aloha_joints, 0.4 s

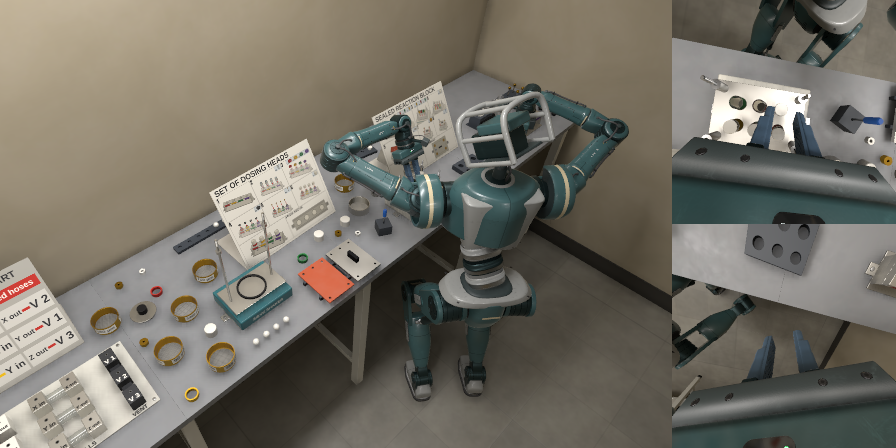R joints 119 55 -96 110 112 -101 -9, 400 -238 1005, 0 0 -100, 91 -42 0, 27. L joints 126 60 -113 124 -43 87 93, 277 185 966, -39 -26 -88, -56 83 0, 27. Torso joints 282. Base. Camera -1059 616 2094, 70 -7 -71, -10 -99 0
[2.206, 1.056, -1.969, 2.167, -0.742, 1.513, 1.617, 0.25, 2.078, 0.954, -1.683, 1.916, 1.950, -1.760, -0.154, 0.25, 0.282, 0.000, 0.000, 0.000]

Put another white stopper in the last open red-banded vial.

[2.287, 1.216, -1.959, 1.989, -0.746, 1.680, 1.713, 0.25, 2.078, 0.954, -1.683, 1.916, 1.950, -1.760, -0.154, 0.25, 0.282, 0.000, 0.000, -0.001]
